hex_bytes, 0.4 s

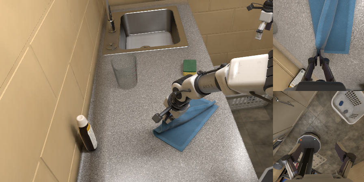R 559 705 1073, 0 100 0, 70 0 72, 96. L 38 712 585, -25 93 27, 56 36 -74, 5. Camera 803, -8 69 72, 99 11 0

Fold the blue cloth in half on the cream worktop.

8017FC8008008007FF0007C39A979594179160FEF8
